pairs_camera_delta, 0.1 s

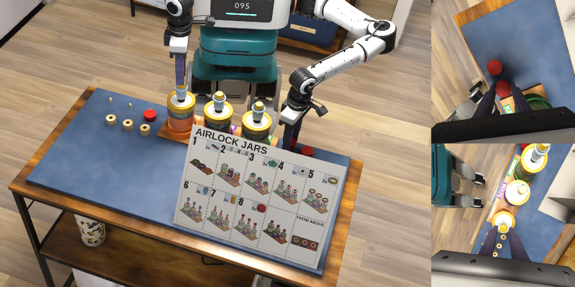R -106 -203 1652, -3 68 73, -6 73 -68, 31. L 240 -3 1757, -4 69 72, -57 58 -59, 41. Base. Camera 1318, 4 -68 -73

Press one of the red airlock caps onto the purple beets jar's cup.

R: position x=-12 y=-23 z=-15 rotation rx=+0.4 ry=-7.9 rz=-8.4 grip=+26 | L: position x=-3 y=-34 z=-30 rotation rx=+0.1 ry=+0.0 rz=-0.1 grip=-13 | base forward=+0 left=+0 turn_left=+0.0
